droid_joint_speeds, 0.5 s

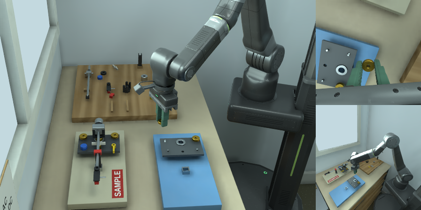R joints -61 42 76 -1 62 19, 380 448 108, 1 -1 -100, 68 -74 1, 24. Torso joints 462. Base. Camera 162 1512 888, 18 -81 -55, -97 -24 4

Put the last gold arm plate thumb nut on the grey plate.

[-0.13, 0.09, -0.14, 0.01, 0.05, -0.09, 1.00, 0.000, 0.000, 0.000, 0.000]
